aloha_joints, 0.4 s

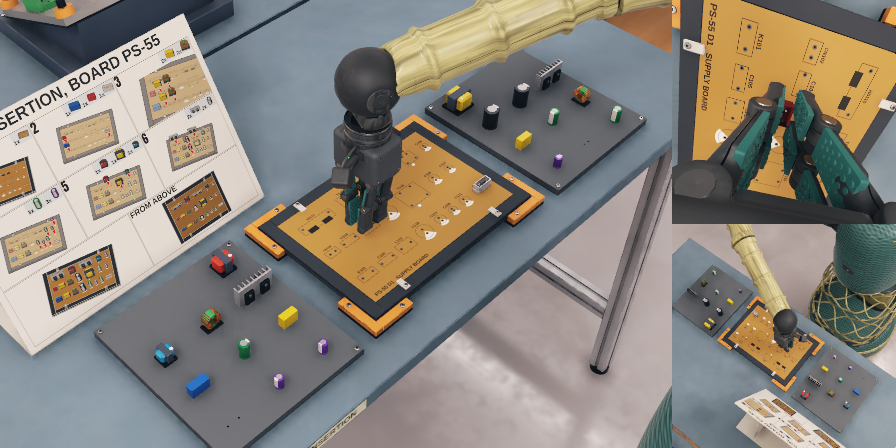R joints 123 21 68 101 -61 -78 -24, 678 57 76, -1 -1 -100, 100 9 -1, 11. Torso joints 440. Camera -68 724 1102, 53 -44 -72, -63 -77 0
[2.146, 0.368, 1.195, 1.767, -1.060, -1.355, -0.423, 0.10, 0.440]

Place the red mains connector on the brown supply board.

[2.113, 0.271, 1.201, 1.698, -1.064, -1.326, -0.396, 0.00, 0.440]
